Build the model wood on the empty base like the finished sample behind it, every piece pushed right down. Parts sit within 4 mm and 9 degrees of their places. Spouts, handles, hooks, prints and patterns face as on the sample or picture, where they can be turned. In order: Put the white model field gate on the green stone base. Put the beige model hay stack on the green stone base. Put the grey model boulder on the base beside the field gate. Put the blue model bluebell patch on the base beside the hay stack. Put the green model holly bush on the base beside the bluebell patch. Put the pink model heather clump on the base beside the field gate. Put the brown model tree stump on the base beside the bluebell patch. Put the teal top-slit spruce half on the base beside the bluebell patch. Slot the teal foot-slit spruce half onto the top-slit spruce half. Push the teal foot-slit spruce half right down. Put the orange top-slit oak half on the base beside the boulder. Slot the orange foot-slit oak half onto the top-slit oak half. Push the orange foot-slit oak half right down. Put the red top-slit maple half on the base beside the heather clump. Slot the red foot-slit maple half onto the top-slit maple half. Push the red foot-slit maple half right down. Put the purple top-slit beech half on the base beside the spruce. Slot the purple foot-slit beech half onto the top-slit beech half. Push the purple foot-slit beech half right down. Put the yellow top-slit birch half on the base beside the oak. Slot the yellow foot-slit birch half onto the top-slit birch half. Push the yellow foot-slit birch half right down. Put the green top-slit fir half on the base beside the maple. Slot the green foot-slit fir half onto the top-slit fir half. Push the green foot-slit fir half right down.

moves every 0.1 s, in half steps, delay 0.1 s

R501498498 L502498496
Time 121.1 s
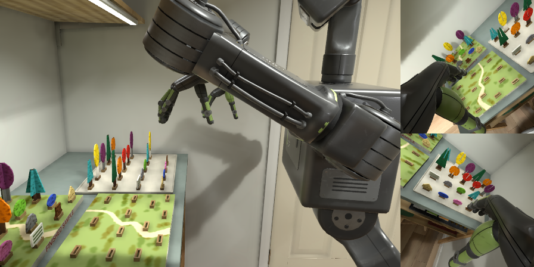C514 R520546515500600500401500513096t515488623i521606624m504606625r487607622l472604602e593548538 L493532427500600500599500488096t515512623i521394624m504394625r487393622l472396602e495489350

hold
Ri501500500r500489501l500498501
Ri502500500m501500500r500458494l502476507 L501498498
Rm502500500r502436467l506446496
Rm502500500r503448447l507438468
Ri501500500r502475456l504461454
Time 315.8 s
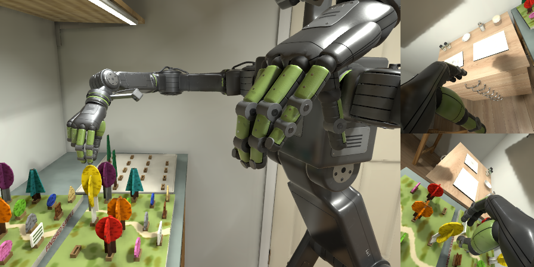C514 R430558423489599487495486401026t515526624i524568625m506567625r490541564l479539559e475516516 L525517316499600500593501537096t515512623i521394624m504394625r487393622l472396602e610508303

Rr500500502
Rr500499501
hold
hold
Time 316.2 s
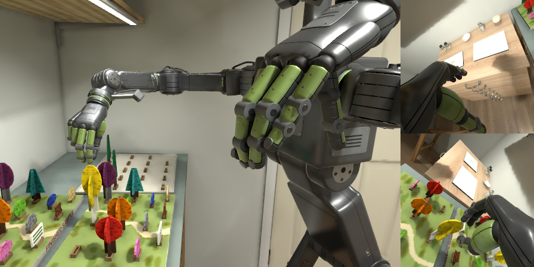C514 R430558423489599487495486401026t515526624i524567625m506567625r490540566l479539559e475516517 L525517316499600500593501537096t515512623i521394624m504394625r487393622l472396602e610508303

hold
R504498502
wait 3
R499504502
R498510504
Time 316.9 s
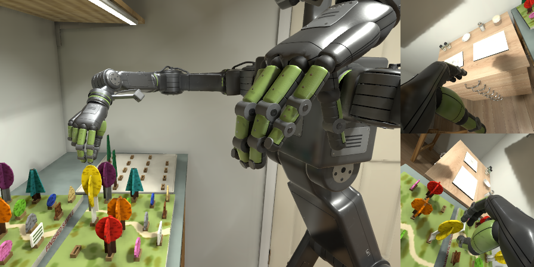C514 R430559423489599487495486401026t515526624i524567625m506567625r490540566l479539559e475517517 L525517316499600500593501537096t515512623i521394624m504394625r487393622l472396602e610508303

R499516502
R501522503
R503530503
R502536505
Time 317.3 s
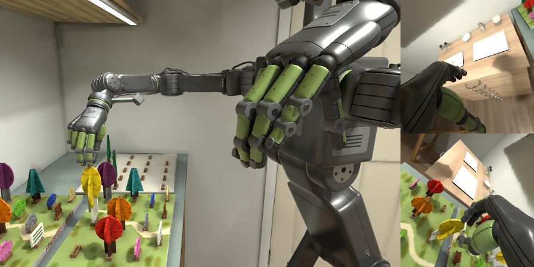C514 R430562423488598486495486401025t515526624i524567625m506567625r490540566l479539559e475518517 L525517316499600500593501537096t515512623i521394624m504394625r487393622l472396602e610508303

R502536505
R502534505i500501501
R504524506
hold
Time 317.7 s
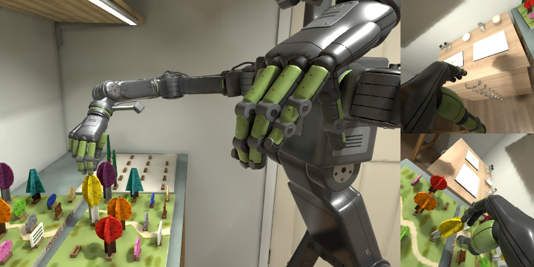C514 R430567424488598486495485401026t515526624i524567625m506567625r490540566l479539559e475520517 L525517316499600500593501537096t515512623i521394624m504394625r487393622l472396602e610508303

hold
R503512503
hold
R503504503
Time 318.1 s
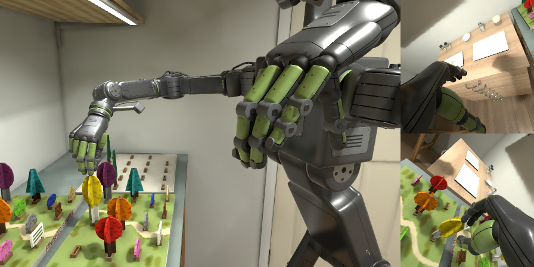C514 R430567424488598486495485401026t515526624i523567625m506567625r490540566l479539559e475521517 L525517316499600500593501537096t515512623i521394624m504394625r487393622l472396602e610508303

R502496505i500502500
R501486503
R501478503
R504474502i500499500
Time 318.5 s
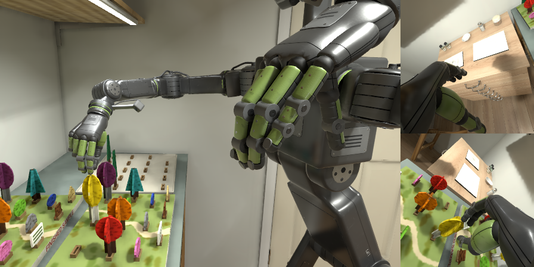C514 R430564424489599487495486401026t515526624i523569625m506567625r490540566l479539559e475519517 L525517316499600500593501537096t515512623i521394624m504394625r487393622l472396602e610508303

R504476502
hold
R501494503
hold
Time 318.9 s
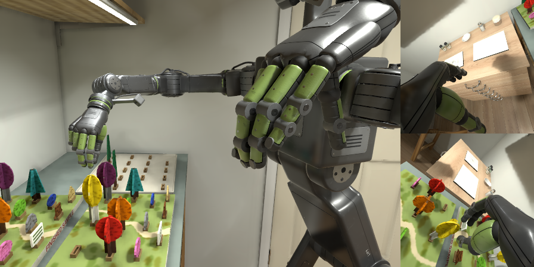C514 R430562424489599487495486401026t515526624i523567625m506567625r490540566l479539559e475518517 L525517316499600500593501537096t515512623i521394624m504394625r487393622l472396602e610508303

hold
Re497488497
Re498478499
Re499472502
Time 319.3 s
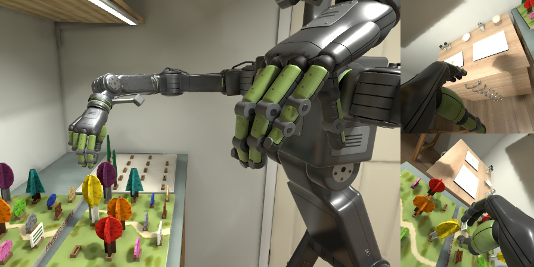C514 R430561424489599487495486401026t515526624i523567625m506567625r490540566l479539559e475516517 L525517316499600500593501537096t515512623i521394624m504394625r487393622l472396602e610508303

Re498472499
hold
hold
hold
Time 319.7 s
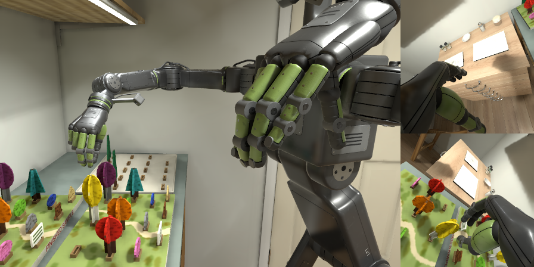C514 R430561424489599487495486401026t515526624i523567625m506567625r490540566l479539559e475512517 L525517316499600500593501537096t515512623i521394624m504394625r487393622l472396602e610508303

hold
R502482514499508502500
R503468528503518503500e515472525
R503468541505528504500e523466537
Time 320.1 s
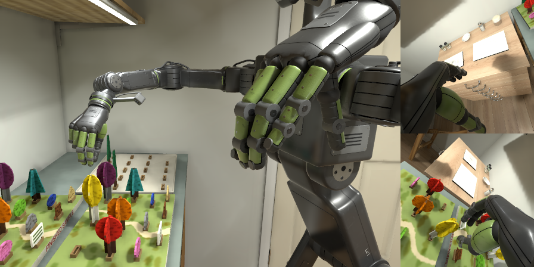C514 R430558426487598488489487401026t515526624i523567625m506567625r490540566l479539559e476510520 L525517316499600500593501537096t515512623i521394624m504394625r487393622l472396602e610508303

R503478552506532505500
R501486555506536505500
R500494553506536505500
R501496551506536505500
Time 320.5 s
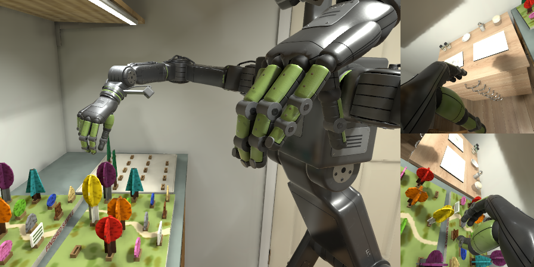C514 R430555438481598497465490407026t515526624i523567625m506567625r490540566l479539559e482506528 L525517316499600500593501537096t515512623i521394624m504394625r487393622l472396602e610509303

R502498549506536505500
R502498549506536507500
R501498547506536507500
R501498547506536505500
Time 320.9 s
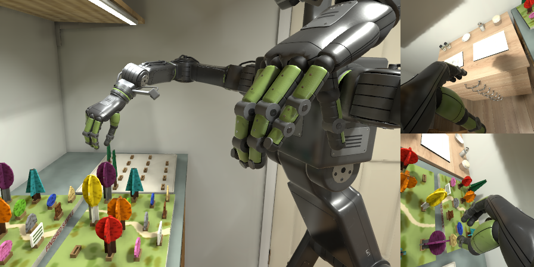C514 R430555448477597506442491419026t515526624i523567625m506567625r490540566l479539559e487506534 L525517316499600500593501537096t515512623i521394624m504394625r487393622l472396602e610509303

R501498547506536505500
R499498546506538505500
R499500546506536507500
R501500547506536507500e506496505
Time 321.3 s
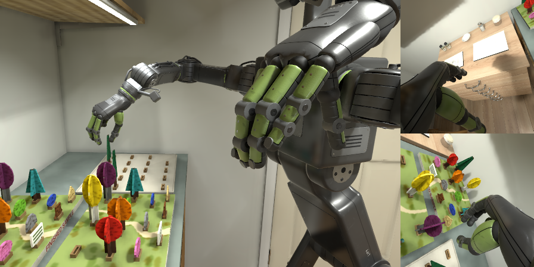C514 R429555459476596517423492437026t515526624i523567625m506567625r490540566l479539559e489507536 L525517316499600500593501537096t515512623i521394624m504394625r487393622l472396602e610509303

R500500548506536505500
R500502548508536506500
R500506548508536506500
R500508548506536505500
